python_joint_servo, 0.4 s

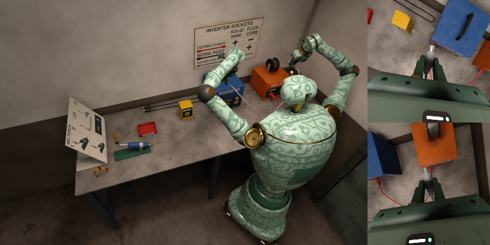R joints 134 55 -82 104 -128 130 3, 495 -286 1209, 41 0 -91, -1 -100 -1, 21. L joints 151 38 -107 100 -106 112 -148, 502 202 1203, 36 8 -93, 20 -98 0, 21. Torso joints 260. Base. Camera -475 745 2020, 65 -18 -74, -30 -95 -3
right.servo_j([2.339, 0.964, -1.434, 1.807, -2.236, 2.270, 0.059])
right.gripper.move(0.021)
left.servo_j([2.638, 0.672, -1.873, 1.743, -1.858, 1.955, -2.585])
left.gripper.move(0.021)
torso.move(0.260)
base.move(0.000, 0.000, 0.000)

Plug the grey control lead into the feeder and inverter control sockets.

right.servo_j([2.128, 1.137, -1.413, 1.983, -2.244, 2.080, 0.157])
right.gripper.move(0.000)
left.servo_j([2.454, 0.713, -1.856, 1.913, -1.904, 1.771, -2.439])
left.gripper.move(0.000)
